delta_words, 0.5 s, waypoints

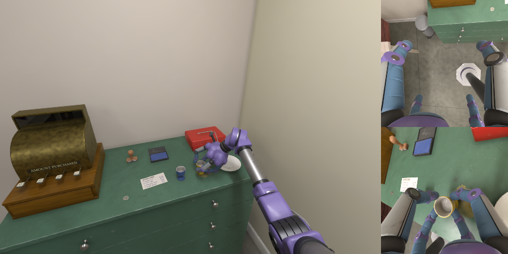R 54 601 722, -60 77 22, 72 64 -27, 47, tips 0 -32 179, 31 0 178, 0 34 179, -30 0 178. L -457 282 90, -20 95 24, 47 -12 88, 195, tips 0 110 179, 110 0 179, 0 -110 179, -110 0 179. Camera 659, 0 46 89, 100 0 0

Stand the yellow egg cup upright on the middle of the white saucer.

R right 63 up 36 away 27 cw 8 close 18t500504498i496500498m500493497r505500498 L right 0
